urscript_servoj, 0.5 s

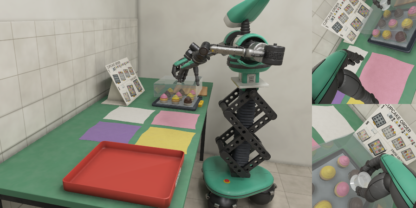R joints 66 23 -66 116 33 -100 68, 455 17 185, 0 0 -100, 100 8 0, 20, tips 15 24 124, 25 60 126, 6 59 126, -10 43 56, -22 42 51. L joints 83 101 -74 116 114 -62 -35, 396 371 233, -1 1 -100, -70 72 1, 96, tips 15 12 123, 21 -106 124, 4 -106 125, -13 -107 122, -28 -104 102. Torso joints 278. Base. Camera 490 1905 585, 6 -95 -30, -100 -7 2
servoj([1.1559, 0.4027, -1.1548, 2.0160, 0.5709, -1.7414, 1.1918]) # right
rq_move(202) # right
set_thumb([0.015, 0.024, 0.124]) # right
set_index([0.025, 0.060, 0.126]) # right
set_middle([0.006, 0.059, 0.126]) # right
set_ring([-0.010, 0.043, 0.056]) # right
set_little([-0.022, 0.042, 0.051]) # right
servoj([1.4451, 1.7601, -1.2872, 2.0225, 1.9868, -1.0750, -0.6118]) # left
rq_move(0) # left
set_thumb([0.015, 0.012, 0.123]) # left
set_index([0.021, -0.106, 0.124]) # left
set_middle([0.004, -0.106, 0.125]) # left
set_ring([-0.013, -0.107, 0.122]) # left
set_little([-0.028, -0.104, 0.102]) # left
set_torso([0.278])
set_base([0.000, 0.000, 0.0000])

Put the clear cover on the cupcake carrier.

servoj([1.0989, 0.4249, -1.1952, 2.0101, 0.5085, -1.6779, 1.2041]) # right
rq_move(242) # right
set_thumb([0.017, 0.044, 0.119]) # right
set_index([0.021, 0.044, 0.119]) # right
set_middle([0.006, 0.054, 0.124]) # right
set_ring([-0.011, 0.043, 0.055]) # right
set_little([-0.022, 0.042, 0.050]) # right
servoj([1.4452, 1.7613, -1.2869, 2.0240, 1.9872, -1.0749, -0.6116]) # left
set_base([0.000, 0.000, 0.0002])
